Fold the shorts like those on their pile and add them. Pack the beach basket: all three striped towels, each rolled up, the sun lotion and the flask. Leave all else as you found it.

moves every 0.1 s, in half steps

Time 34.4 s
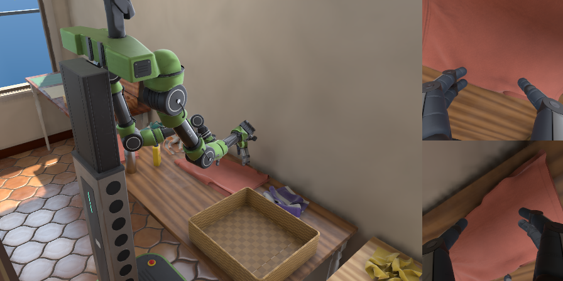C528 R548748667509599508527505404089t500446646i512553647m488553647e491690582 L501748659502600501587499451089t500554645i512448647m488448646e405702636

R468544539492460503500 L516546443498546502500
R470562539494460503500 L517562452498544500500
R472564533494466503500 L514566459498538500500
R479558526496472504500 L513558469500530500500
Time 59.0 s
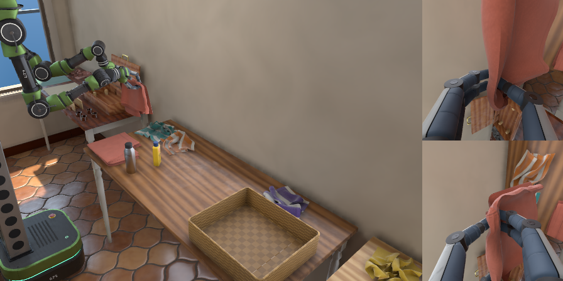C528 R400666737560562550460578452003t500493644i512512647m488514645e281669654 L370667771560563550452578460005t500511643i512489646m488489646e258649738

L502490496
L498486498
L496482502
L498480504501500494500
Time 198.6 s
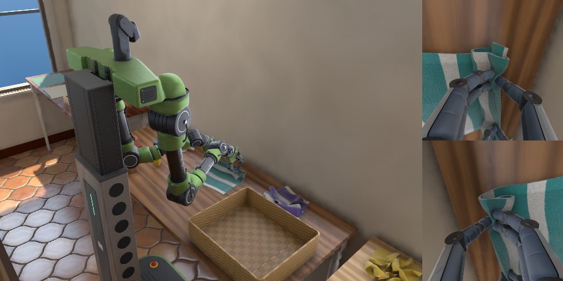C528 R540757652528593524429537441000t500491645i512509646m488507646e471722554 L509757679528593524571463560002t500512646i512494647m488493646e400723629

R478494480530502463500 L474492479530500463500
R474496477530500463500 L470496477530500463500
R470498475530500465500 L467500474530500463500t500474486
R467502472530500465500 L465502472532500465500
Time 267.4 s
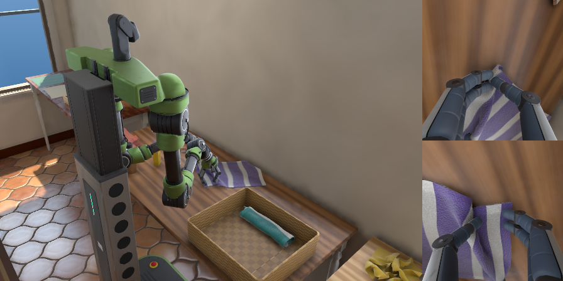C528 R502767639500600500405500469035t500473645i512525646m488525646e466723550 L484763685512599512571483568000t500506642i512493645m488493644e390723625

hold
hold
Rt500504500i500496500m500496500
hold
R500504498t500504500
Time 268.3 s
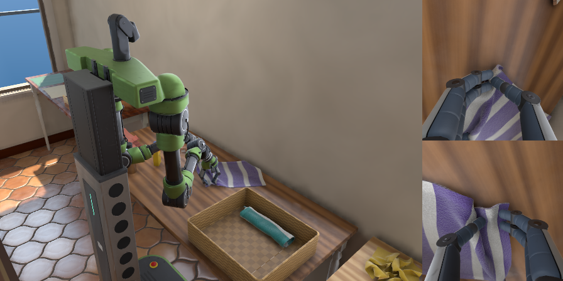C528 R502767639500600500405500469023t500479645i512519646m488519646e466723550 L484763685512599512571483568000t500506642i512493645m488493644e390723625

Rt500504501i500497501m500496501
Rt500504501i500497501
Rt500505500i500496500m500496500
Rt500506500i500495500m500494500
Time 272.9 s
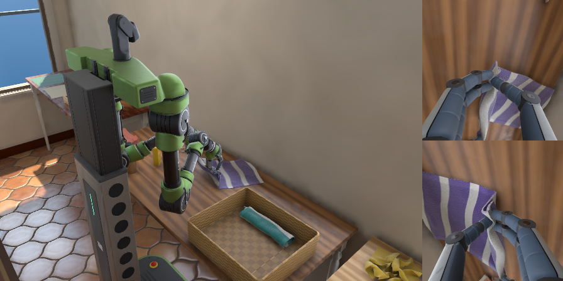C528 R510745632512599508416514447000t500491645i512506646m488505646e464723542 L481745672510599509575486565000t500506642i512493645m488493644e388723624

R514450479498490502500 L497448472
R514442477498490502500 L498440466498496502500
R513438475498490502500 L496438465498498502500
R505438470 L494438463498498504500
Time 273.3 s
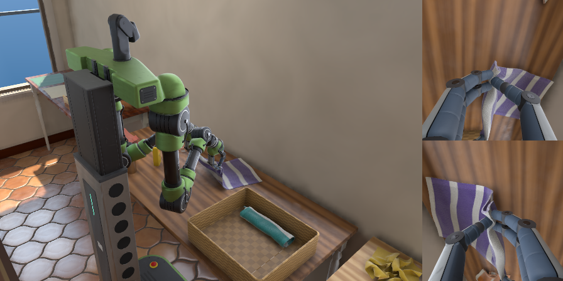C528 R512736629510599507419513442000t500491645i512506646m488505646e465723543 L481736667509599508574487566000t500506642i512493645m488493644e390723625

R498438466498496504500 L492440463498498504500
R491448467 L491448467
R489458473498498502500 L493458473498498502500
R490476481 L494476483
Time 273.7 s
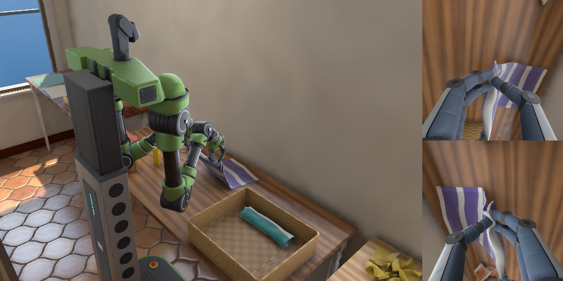C528 R512728624509599507420511441000t500491645i512506646m488505646e465723545 L480728662508599508573489567000t500506642i512493645m488493644e394723627

hold
R496496496
L498498500
hold
hold
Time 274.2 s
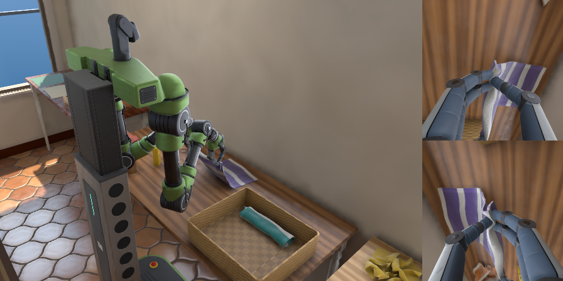C528 R511726623509599506421511440000t500491645i512506646m488505646e465723545 L479726661507599507573490568000t500506642i512493645m488493644e395723627

hold
L498498498
R498494500 L498492498
R498484500e500484500 L498484498e500484500
R498470500e500470500 L500470498e500470500
R498456498e498454498 L500458500e498454500
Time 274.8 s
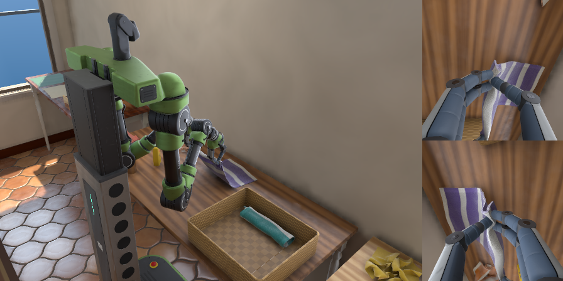C528 R511724623509599506420511440000t500491645i512506646m488505646e465721545 L480724661507599507573490568000t500506642i512493645m488493644e395721627

R498446498e500448500 L498446498e500448500
R498434498e503444506 L498434500e506444501
R500430498e503444508 L498430498e508444503
R500434498e503444506 L498434500e506444503
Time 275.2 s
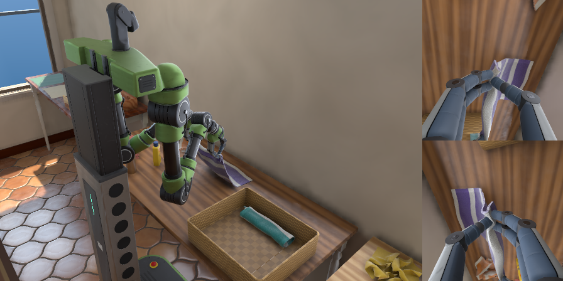C528 R511714623509599506421511440000t500491645i512506646m488505646e465712546 L480714661508599507573490568000t500506642i512493645m488493644e396712627

R500440498e502444502 L498440498e502444500
R498442500e500444500 L498442498e500444500
R498442500e500444500 L498442498e500444500
R498444500e500444500 L498444498e498444500
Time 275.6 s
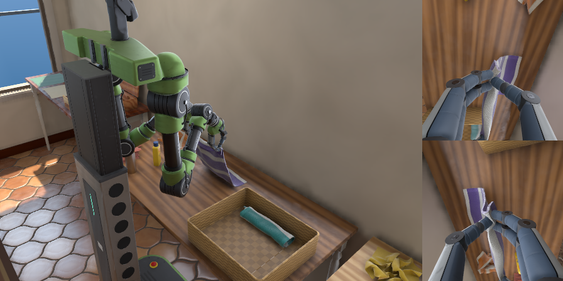C528 R512706623509599506420511440000t500491645i512506646m488505646e466703546 L480706661507599507573490568000t500506642i512493645m488493644e396703627

R498444498e500444500 L498444500e500444500
R498442498e500444500 L498444500e500444500
R498444498e500444498 L498444500e498444500
R498440500e500444500 L498440498e500444500
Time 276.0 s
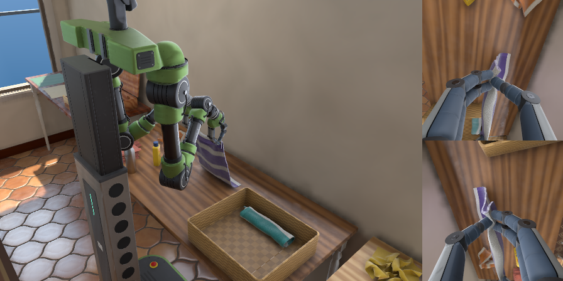C528 R511696623509599506420511440000t500491645i512506646m488505646e466694546 L480696661507599507573490568000t500506642i512493645m488493644e396694627

R498442500e500444500 L498442498e500444500
R498442500e500444500 L498442498e500444500
R498444498e500444500 L498444498e500444500
R498444498e500444500 L498444498e500444500
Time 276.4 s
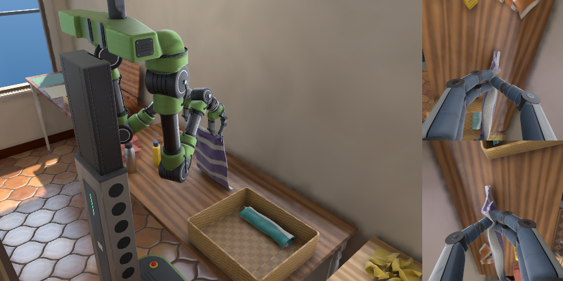C528 R511686623509599506421511440000t500491645i512506646m488505646e466685546 L480686661507599507573490568000t500506642i512493645m488493644e396685627

R498444498e500444500 L498444498e500444500
R498444498e500444500 L498444498e500444500
R498446498e500444498 L498446500e498444500
R498452498e497444494 L498452500e494444497
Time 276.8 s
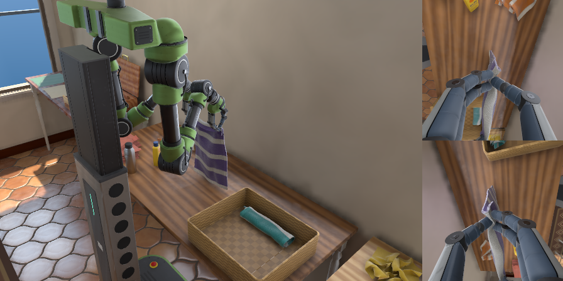C528 R511677623509599506420511440000t500491645i512506646m488505646e466676546 L480677661507599507573490568000t500506642i512493645m488493644e396676627

R498464498e497452492 L498464500e490452497
R498478498e497468494 L498476498e492468497
hold
hold
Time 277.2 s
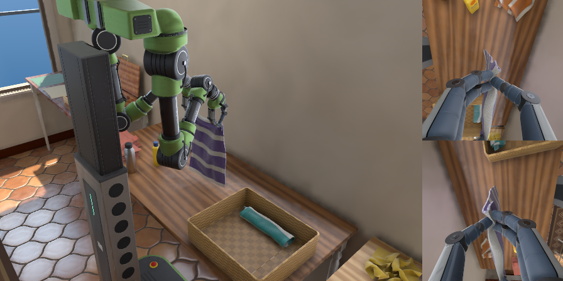C528 R511673623509599506420511440000t500491645i512506646m488505646e465670544 L479673661507599507573490568000t500506642i512493645m488493644e395670627

R498496500
hold
hold
hold
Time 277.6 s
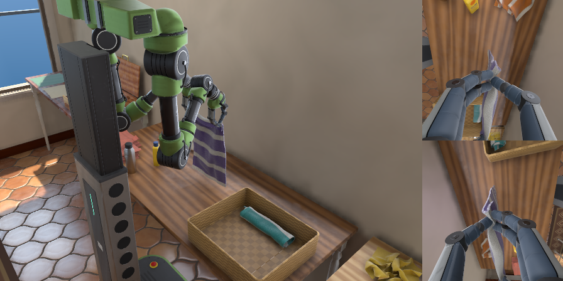C528 R511673623509599506420511440000t500491645i512506646m488505646e465670545 L480673661507599507573490568000t500506642i512493645m488493644e395670627

hold
hold
hold
hold
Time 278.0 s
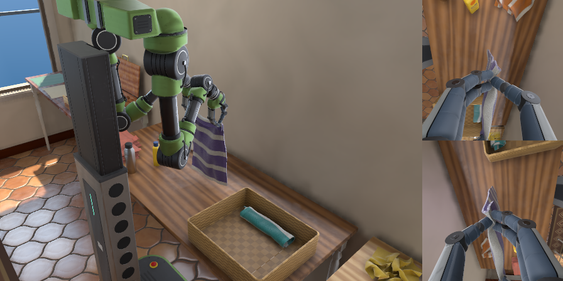C528 R511673623509599506420511440000t500491645i512506646m488505646e465670545 L480673661507599507573490568000t500506642i512493645m488493644e395670627

hold
hold
hold
hold
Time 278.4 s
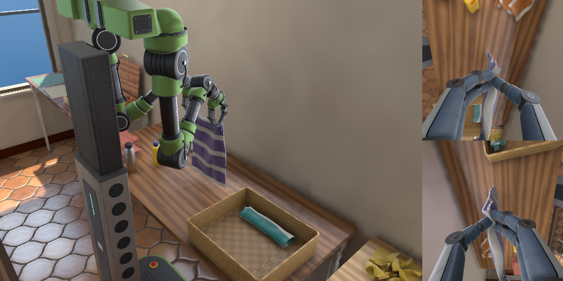C528 R511673623509599506420511440000t500491645i512506646m488505646e465670545 L480673661507599507573490568000t500506642i512493645m488493644e395670627

hold
hold
hold
hold
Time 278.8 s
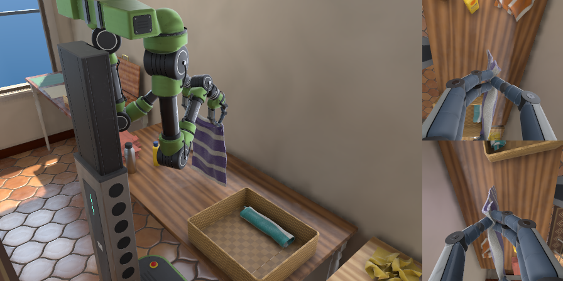C528 R511673623509599506420511440000t500491645i512506646m488505646e465670545 L480673661507599507573490568000t500506642i512493645m488493644e395670627

hold
hold
hold
hold
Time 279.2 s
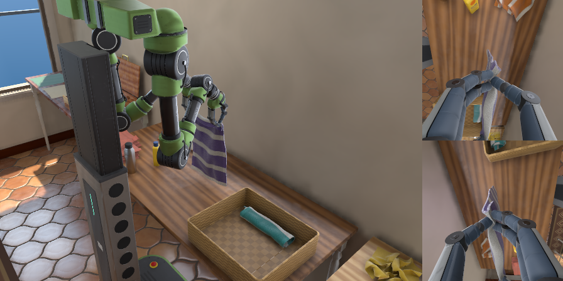C528 R511673623509599506420511440000t500491645i512506646m488505646e465670545 L480673661507599507573490568000t500506642i512493645m488493644e395670627

hold
hold
hold
hold
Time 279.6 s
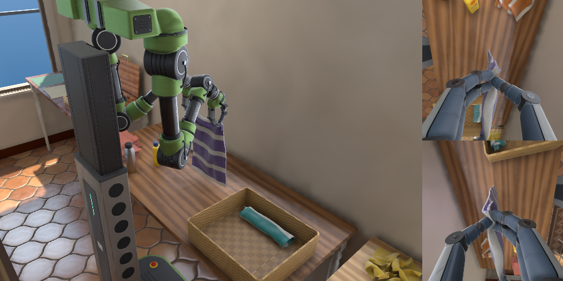C528 R511673623509599506420511440000t500491645i512506646m488505646e465670545 L480673661507599507573490568000t500506642i512493645m488493644e395670627

hold
R493498493500500504500 L493500493498500502500
R485498488497500506500 L485500488496500504500
R476498479495500510500 L474500479493498507500
R467500472491500511500 L467498474491498511500
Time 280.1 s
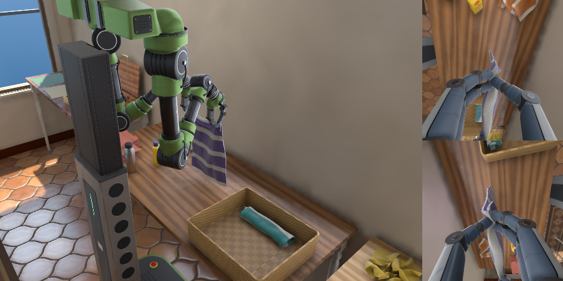C528 R509673621505600504420507440000t500492645i512506646m488505646e465670544 L477673659505600504573493568000t500506642i512493645m488493644e395670627

R463500470491500513500 L463498470489500513500
R459500468488500515500 L461500468487500513500
R461500468488500517500 L461500468487500513500
R461500468488500517500 L459500468486500515500
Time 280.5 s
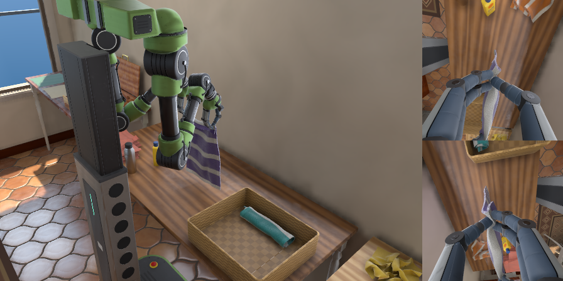C528 R504673617498600499420498440000t500492645i512506646m488505646e465670543 L472673655499600498573502568000t500506642i512493645m488493644e394670626

R461500468488500515500 L459500468489500513500
R461500468491500513500 L459502468489500513500
R459502468491498513500 L461504468491500511500
R459504466491500511500 L461504466491500511500
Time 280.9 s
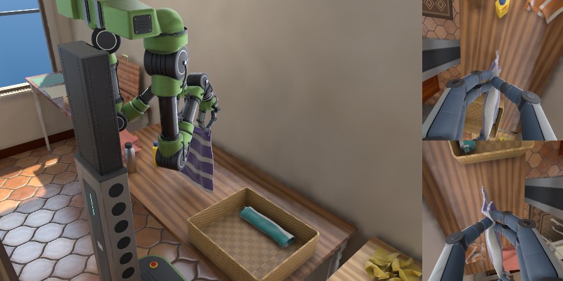C528 R496673611489599493421487440000t500492645i512506646m488505646e464670542 L465673649491599492572512568000t500506642i512493645m488493644e392670626

R461504466491500511500 L461504466491500511500
R461506466493500511500 L459506466491500511500
R461508468493500511500 L461508468491500509500
R461508468493500509500 L463508470491500509500
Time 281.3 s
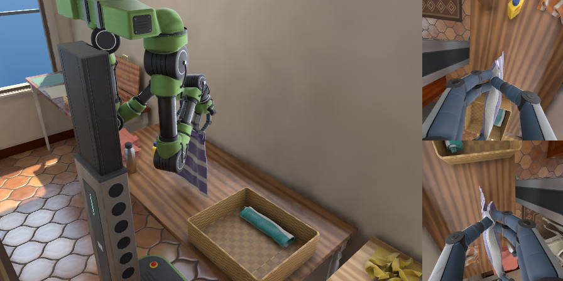C528 R490675605483598488422480441000t500492644i512506646m488505646e463670538 L459675643485598487572520567000t500506642i512493645m488493644e388669625

R467508472493500509500 L467508472491500507500
R474506479 L474508479493500507500
R489514491 L487514491
R502524502498500502500 L502524502
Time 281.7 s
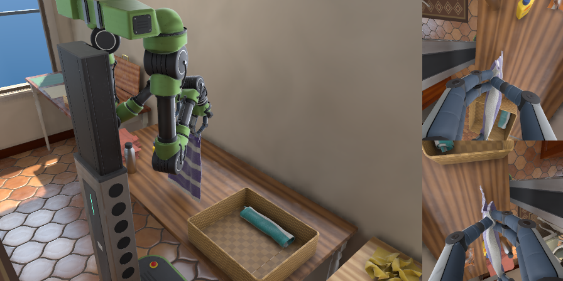C528 R487676603480597486423476442000t500492644i512506646m488505647e462669535 L455676640482597483571525566000t500505642i512492645m488493644e385669625

R517540514 L517538514500500500500
R528550523500500500500 L528550521
R535554528502500498500 L533554528502500498500
R539554532 L537554532502500496500
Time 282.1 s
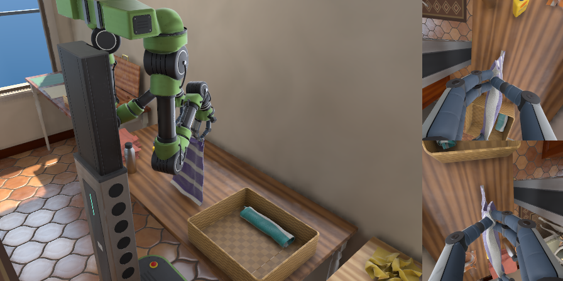C528 R490683606480597485423475442000t500492644i512506646m488505647e461669535 L458683643482597483571525566000t500505642i512493645m488493644e384669624

R543550535504500496500 L542550537505500494500
R544546537505500494500 L546546539505500494500
R548542539505500494500 L548542539505500494500
R550540541505500494500 L550540541505500494500
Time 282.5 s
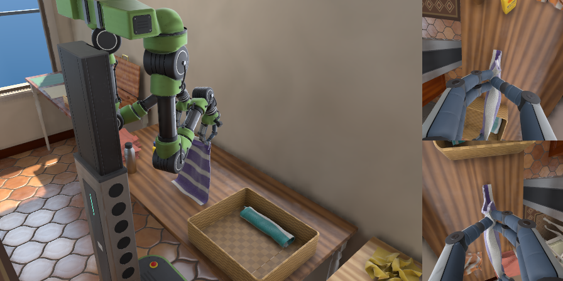C528 R499692613482598487422478441000t500492644i512506646m488505646e462669538 L467692651484598485571522567000t500506642i512493645m488493644e387669625

R550540541505500494500 L550538541505500494500
R550540541505500492500 L550540541505500494500
R548542539505500492500 L548542539505500494500
R546542539505500492500 L546544539507500495500
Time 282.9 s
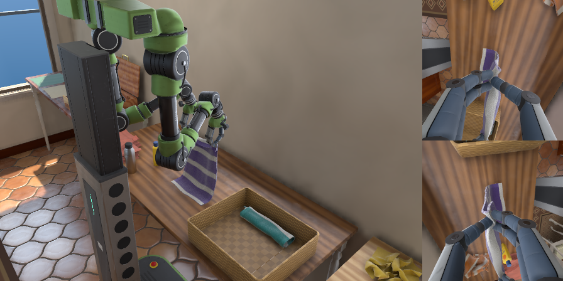C528 R507699620485598489421482441000t500492644i512506646m488505646e464670542 L475699658487598487572518567000t500506642i512493645m488493644e393670626

R544546537505500492500 L544546537507500493500
R542548537507500493500 L542548537507500493500
R543550535507500493500 L541550534507500493500
R541552534507500493500 L541552534507500493500
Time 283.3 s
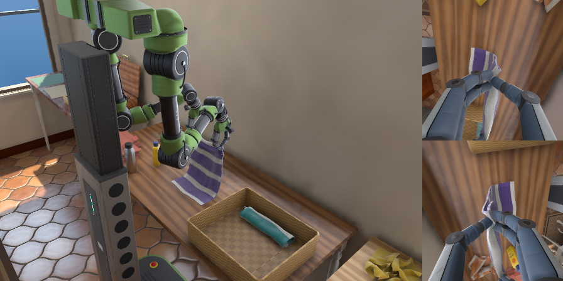C528 R515707626489599492421486440000t500492644i512506646m488505646e466669546 L483707664490599491572514568000t500506642i512493645m488493644e396669628

R541554534505500492500 L541554534507500493500
R539556534507500493500 L541556532507500493500
R539556532507500493500 L539556532507500493500
R537556530507500493500 L535556530507500493500
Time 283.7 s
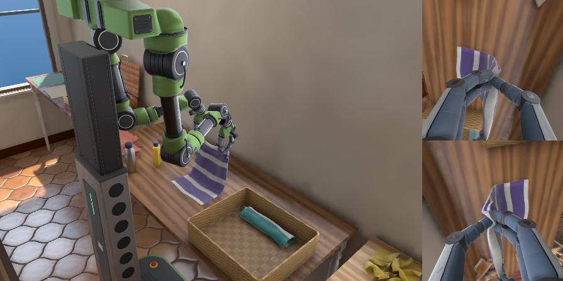C528 R522716632492600495420491440000t500492644i512506646m488505646e468669549 L490716670493600494573509568000t500506642i512493645m488493644e400669629

R531548525505500492500 L530548525505500492500
R522540518 L524538521505500494500
R513524511502500496500 L513524511
hold
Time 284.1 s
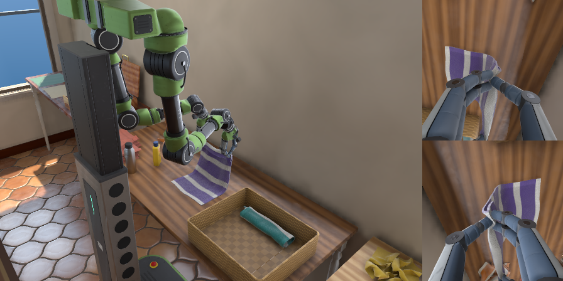C528 R526723635495600497420494440000t500492644i512506646m488505646e470669552 L494723673496600496573506568000t500506642i512493645m488493644e403669630

hold
hold
L498498498500500498500
R498498498
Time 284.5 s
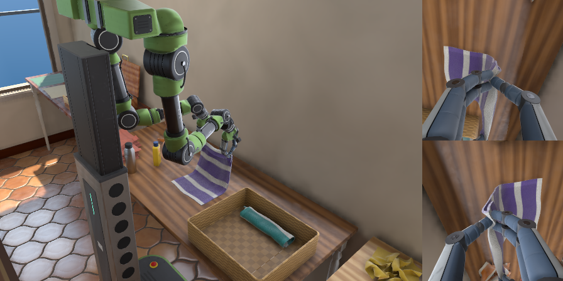C528 R526723635495600497420494440000t500492644i512506646m488505646e470669552 L494723673496600497573505568000t500506642i512493645m488493644e403669630

hold
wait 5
Re500508500 Le504508500
Re500516500 Le504514502
Re500522502 Le504522502
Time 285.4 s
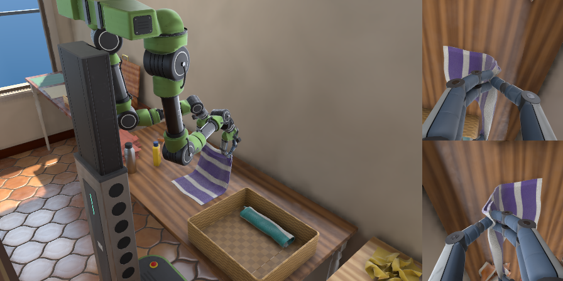C528 R526723635495600497420494440000t500492644i512506646m488505646e470670552 L494723673497600497573505568000t500506642i512493645m488493644e403670630

R498496500e502526502 Le504526502
Re502530502 L498496500e506530503
Re502534504 Le506534503
Re504538504 Le508538503
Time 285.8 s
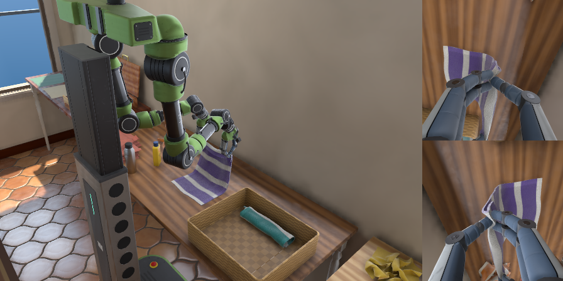C528 R526723635495600497420494440000t500492644i512506646m488505646e470674552 L494723673497600497573505568000t500506642i512493645m488493644e403674630

Re503542506 Le510542503
R500496498e505546507 Le510546503
Re505550509 Le512550505
Re507552511 L500498498e514552505
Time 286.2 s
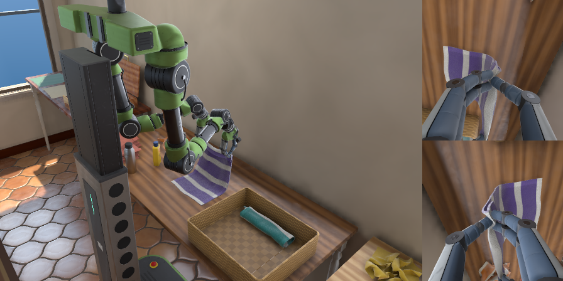C528 R526723635495600497420494440000t500492644i512506646m488505646e471682553 L494723673497600497573505568000t500506642i512493645m488493644e404682631

Re507554513 Le515552506
Re509552513 Le515552506
Re508552515 Le517552506
R498498500e508552515 Le517552508
